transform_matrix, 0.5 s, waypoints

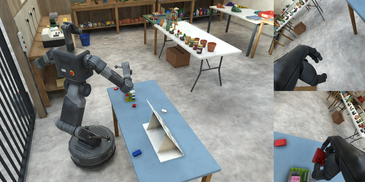R 423 -255 179, -2 -1 -100, 93 37 -2, 26, tips 17 20 107, 17 77 108, 6 45 63, -10 42 56, -22 42 51. L 362 339 172, 0 0 -100, -91 42 0, 41, tips 15 -19 124, 24 -74 125, 6 -75 125, -10 -40 66, -21 -39 60. Base. Camera -1116 -1296 1260, 71 43 -56, 50 -87 -3
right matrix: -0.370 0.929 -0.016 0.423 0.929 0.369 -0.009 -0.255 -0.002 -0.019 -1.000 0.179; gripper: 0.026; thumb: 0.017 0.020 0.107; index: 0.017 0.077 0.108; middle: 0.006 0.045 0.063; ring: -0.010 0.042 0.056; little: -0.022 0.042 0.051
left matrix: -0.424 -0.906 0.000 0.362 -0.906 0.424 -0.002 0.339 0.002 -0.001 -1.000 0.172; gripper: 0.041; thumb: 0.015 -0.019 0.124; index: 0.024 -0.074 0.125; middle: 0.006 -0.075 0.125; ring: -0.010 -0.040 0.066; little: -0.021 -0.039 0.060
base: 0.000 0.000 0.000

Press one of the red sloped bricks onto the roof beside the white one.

right matrix: -0.857 0.515 -0.016 0.441 0.515 0.857 -0.006 -0.311 0.010 -0.014 -1.000 0.179; gripper: 0.011; thumb: 0.018 0.035 0.102; index: 0.018 0.061 0.102; ring: -0.010 0.041 0.057; little: -0.021 0.041 0.051
left matrix: -0.423 -0.906 0.001 0.362 -0.906 0.423 -0.002 0.339 0.002 -0.002 -1.000 0.172; index: 0.024 -0.075 0.125; ring: -0.010 -0.041 0.065
